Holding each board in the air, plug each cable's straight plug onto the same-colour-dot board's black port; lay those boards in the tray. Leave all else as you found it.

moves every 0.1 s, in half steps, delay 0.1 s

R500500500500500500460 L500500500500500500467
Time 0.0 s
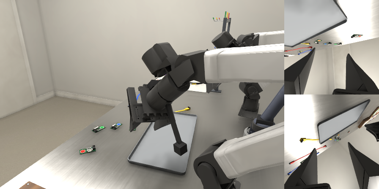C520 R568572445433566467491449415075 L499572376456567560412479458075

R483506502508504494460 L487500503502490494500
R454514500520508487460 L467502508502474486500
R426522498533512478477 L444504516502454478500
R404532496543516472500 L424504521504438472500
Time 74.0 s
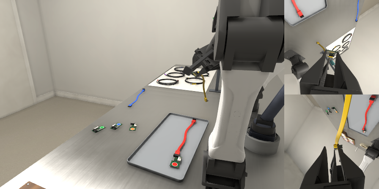C520 R555551448417547470555564446027 L548546426497569572447438558024

R510504594498496491500 L432504401442492461500
R476528597498496485500 L436516400460486441500
R442544582498494479506 L442528401482478431500
R415558568499494473500 L445534412513470431500
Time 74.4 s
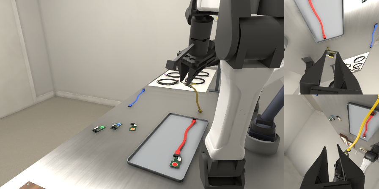C520 R556552464420551470559560446027 L534549406512590542435475572024

R400566562498496470500 L449540420531466440500
R394566548490496468500 L451558420534470458500
R392568537485498465500 L453576423528476474500
R388562530480498468500 L457600422514486485500
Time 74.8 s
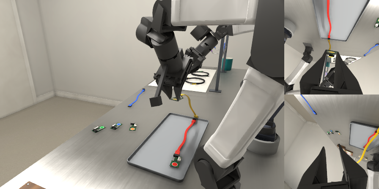C520 R540564474433567467572545447033 L524557391535575557416497555024

R384558522475500468500 L462612425506494491500
R385562520475502470500 L465616432501498498500
R387566513475504470500 L467610445499498502500
R385568502475504470500 L476598460
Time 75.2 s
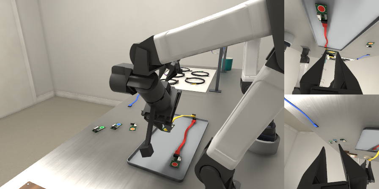C520 R521573478447574460579526444033 L516574378535570562413499550024

R384566491474506472500 L486586469
R394558477477504479500 L493568479
R413548470479504484500 L497550487
R434534469485502488500 L498534491
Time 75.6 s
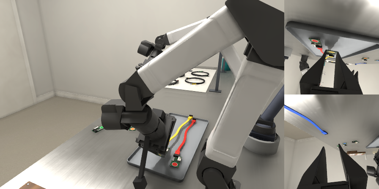C520 R498585480458576450579503438033 L511592370534570563413498549024

R454522473489502493500 L500522494
R473510478 L501518496
R487506486496500499500 L503516497
L504520495
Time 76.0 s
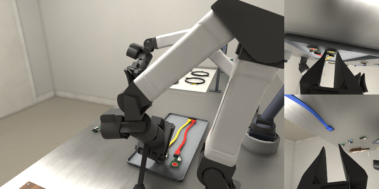C520 R489589476461575446578495437033 L511596370533570563413498549024

L504524495
hold
hold
hold
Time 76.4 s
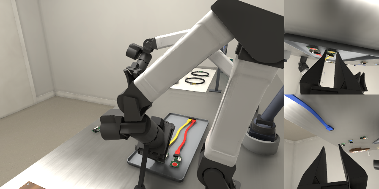C520 R487587476460574446578497437033 L511596370533569564413497548024

R499540487498500493500 L508518494496502499518
R489550487 L512514495497500497500
R488560484500500494500 L510514494
R492562485 L505508495
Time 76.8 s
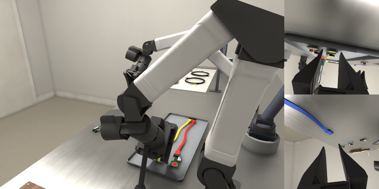C520 R486589475460574446578497437033 L511596370534569564413498549040

R494556486500500494500 L495484511498502501500
R495548488 L485456531496498499500
R496538491 L466446549478482488500
R495530495 L456454556457466474500
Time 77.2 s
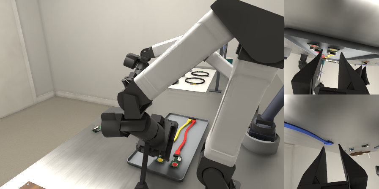C520 R485598473462575445578494437033 L512594373536568564412501548042

R499530496 L461468553442452461500
R501534496 L473480546435442455500
R504536495 L478484544432436459500
R504534495 L478488544433434463500
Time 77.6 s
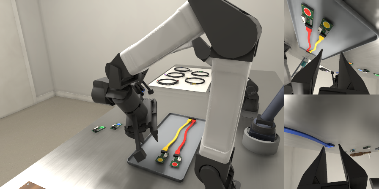C520 R484599472461574446578495437033 L506587382535577553406527523042

R505534495 L473490546433430471500
L471492544436428476500
L471494544438424483500
L471496544439422488500
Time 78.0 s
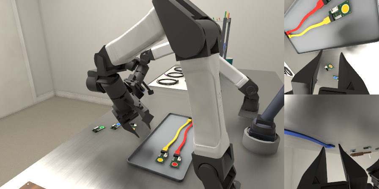C520 R484599472461574446578495437033 L500585391534589532421545459042

L471496546441418494500
L469496545444416501500
L468498547446414506500
L470500550451414512500
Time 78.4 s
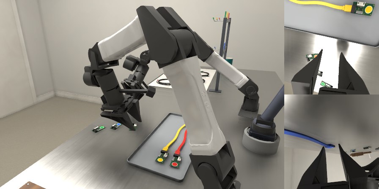C520 R484599472461574446578495437033 L495583399526596514458524412042

L469502554456414515500
L469504554464418519500
L467506551469426521500
L471506544476438520500
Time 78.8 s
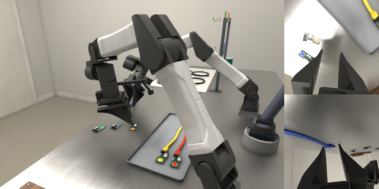C520 R484599472461574446578495437033 L488583409514599498512496401042

L476508535483452516500
L482512526489466511500
L491512516492482506500
hold
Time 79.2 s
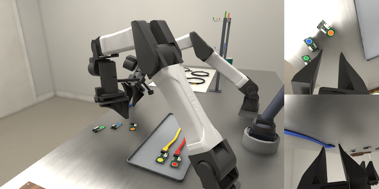C520 R484599472461574446578495437033 L483584416505599490545489411042

hold
hold
R504534495502500494467
L500504500
hold
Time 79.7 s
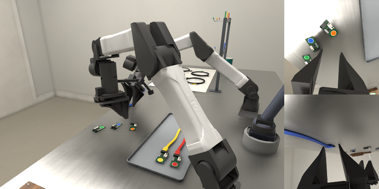C520 R484599472461574446578495437033 L483584417504599489548489413042

hold
hold
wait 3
L496506505498496501500
L486512521497478512500
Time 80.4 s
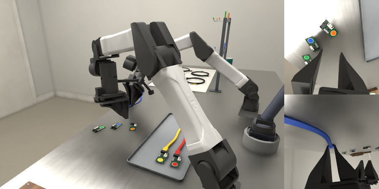C520 R484599472462574445577494437013 L483584416504599489548489413042

R501524498502500499500 L472520540496456522500
R496482501502500507500 L462528554496440530500
R493432502502500515500 L459530557495434532500
R493384502502500523500 L469526545495442528500
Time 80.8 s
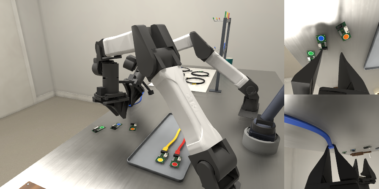C520 R484599472460574445577495437013 L479587422495599487568494427042

R490350499504500530500 L479520532493456519500
R489342501503498526500 L489512516495476511500
R495350503502500517500
R514348494506498516500
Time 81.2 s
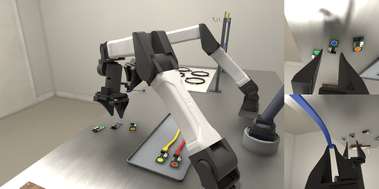C520 R483578473452570447577505437013 L474590428486597482587503451042

R541348486511496520500 L502508501
R579374484516496523500
R610420476517496521500
R633484470515496514500
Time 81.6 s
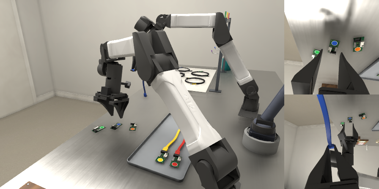C520 R491552472443566451576521439013 L474590428486597482587503451042

R636518471516498511500
R638534473514500510500
R635530475513500514500
R635526477514500518500
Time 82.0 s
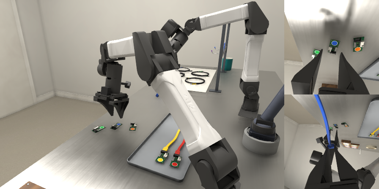C520 R515554467437564456574533442013 L474590428486597482587503451042

R632522478513500522500
R633518476510500525500
R632516472507500527500
R630522465502500523500
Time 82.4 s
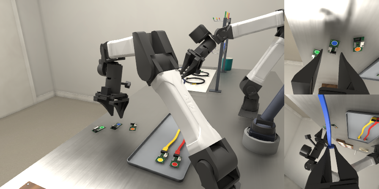C520 R540557463427556460568548444013 L474590428486597482587503451042

R619524460501500521500
R586518451500502516500
R550508447501504513500
R518496449500504506500
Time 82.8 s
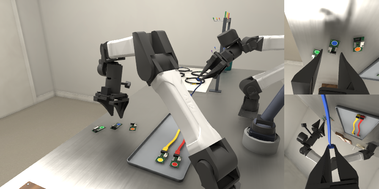C520 R558558455419544461559560445013 L474590428486597482587503451042

R495486464501504504500
R487484480499506502500
R486474490499506504500
R486462496497506510500
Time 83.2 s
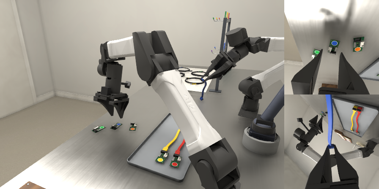C520 R558559448418543463557560444013 L474590428486597482587503451042

R485460496
R488466499497504510500
hold
hold
